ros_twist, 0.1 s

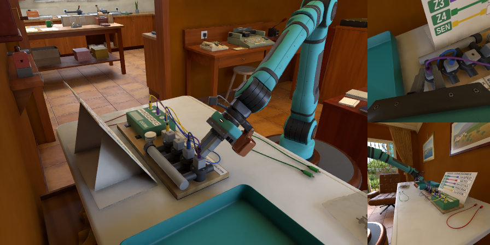R 748 375 122, 72 7 -69, 10 -99 0, 20. Camera 980 999 558, -24 -86 -46, -96 27 -1

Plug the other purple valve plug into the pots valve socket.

twist: {linear: {x: -0.013, y: 0.000, z: 0.007}, angular: {x: 0.00, y: 0.00, z: 0.00}}
gripper: {position: 0.027}
